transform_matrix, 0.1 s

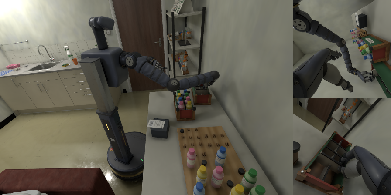R 367 -702 917, 8 4 -100, 96 28 9, 0, tips 15 38 123, 24 51 125, 6 51 125, -10 43 56, -22 42 51. L 387 -332 1074, -4 -96 -28, 98 1 -18, 96, tips 15 12 123, 21 -106 124, 4 -106 125, -13 -107 122, -28 -104 102. Base. Camera -756 -765 1572, 73 42 -54, 42 -90 -13
right matrix: -0.283 0.956 0.079 0.367 0.959 0.280 0.038 -0.702 0.014 0.087 -0.996 0.917; gripper: 0.000; thumb: 0.015 0.038 0.123; index: 0.024 0.051 0.125; middle: 0.006 0.051 0.125; ring: -0.010 0.043 0.056; little: -0.022 0.042 0.051
left matrix: -0.180 0.983 -0.039 0.387 0.284 0.014 -0.959 -0.332 -0.942 -0.184 -0.282 1.074; gripper: 0.096; thumb: 0.015 0.012 0.123; index: 0.021 -0.106 0.124; middle: 0.004 -0.106 0.125; ring: -0.013 -0.107 0.122; little: -0.028 -0.104 0.102
base: 0.000 0.000 0.000

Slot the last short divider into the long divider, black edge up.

right matrix: -0.282 0.956 0.081 0.367 0.959 0.279 0.038 -0.703 0.014 0.088 -0.996 0.911; thumb: 0.023 0.084 0.092; index: 0.016 0.026 0.110; middle: 0.003 0.024 0.105; little: -0.021 0.041 0.052
